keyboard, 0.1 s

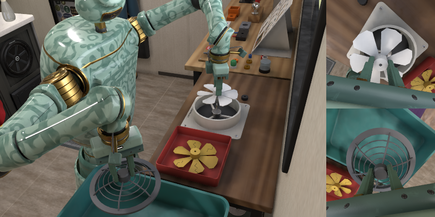R -137 562 512, 0 100 0, -93 0 -37, 31. L 160 605 938, 0 100 1, 3 1 -100, 30. Base. Camera 714, -4 58 81, 100 7 0

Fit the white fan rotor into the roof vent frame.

R> x30 L> a1 f3 s6 x29
